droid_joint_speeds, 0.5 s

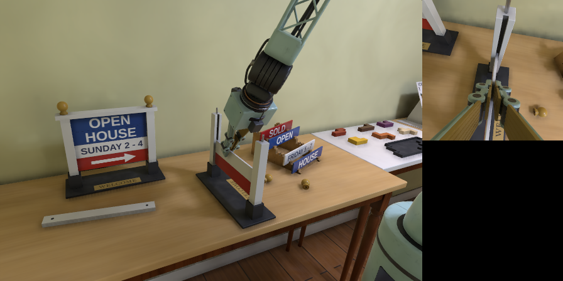R joints 45 19 138 -90 21 -51, 369 -512 161, 1 -52 -86, -100 -3 1, 4. Torso joints 35. Base. Camera 809 239 566, -41 -82 -40, -90 43 4

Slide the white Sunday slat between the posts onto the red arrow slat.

[0.00, 0.00, 0.01, -0.02, 0.01, 0.03, 0.89, 0.000, 0.000, 0.000, 0.000]
